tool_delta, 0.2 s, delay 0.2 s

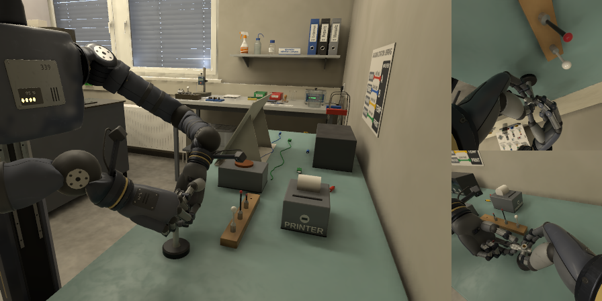R -105 312 522, 12 78 61, 98 0 -20, 19, tips 15 30 124, 24 63 126, 7 64 125, -10 43 56, -22 42 50. L -90 312 556, -25 4 -97, 10 -99 -7, 19, tips 15 -30 124, 24 -64 125, 6 -64 125, -10 -40 65, -21 -39 59. Camera 1244, 1 29 96, 100 -2 0

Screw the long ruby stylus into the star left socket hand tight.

R500500500500500500485t500513496i499493498m500494498r500500500l501499500 L499501501500499474499t500499500i500500500m500500500r500500500l500500500
